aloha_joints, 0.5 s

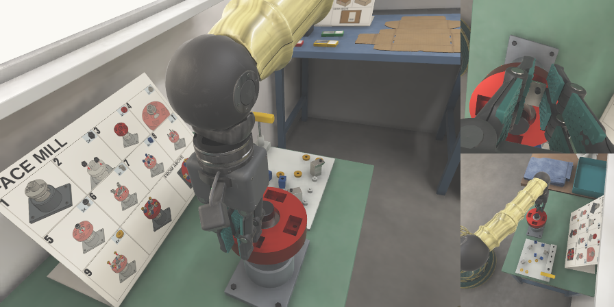R joints 114 4 67 80 -62 -76 -11, 763 194 176, 0 -1 -100, 98 -20 0, 17. Torso joints 567. Base. Camera 658 434 522, 30 -73 -61, -95 -28 -14
[1.988, 0.071, 1.171, 1.397, -1.088, -1.319, -0.191, 0.16, 0.567, 0.000, 0.000, 0.000]

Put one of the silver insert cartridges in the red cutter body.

[1.983, 0.069, 1.164, 1.399, -1.091, -1.309, -0.190, 0.00, 0.567, 0.000, 0.000, 0.000]
